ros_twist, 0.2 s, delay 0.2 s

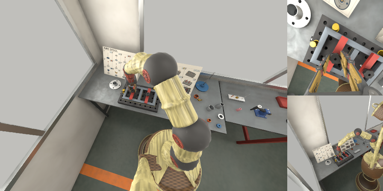R 532 338 111, -1 0 -100, 33 -94 0, 41. Base. Camera 44 201 890, 49 3 -87, 7 -100 0

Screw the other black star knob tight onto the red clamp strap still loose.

twist: {linear: {x: -0.004, y: -0.001, z: 0.000}, angular: {x: 0.00, y: 0.00, z: 0.02}}
gripper: {position: 0.030}
cmd_vel: {linear: {x: 0.000, y: 0.000}, angular: {z: 0.00}}
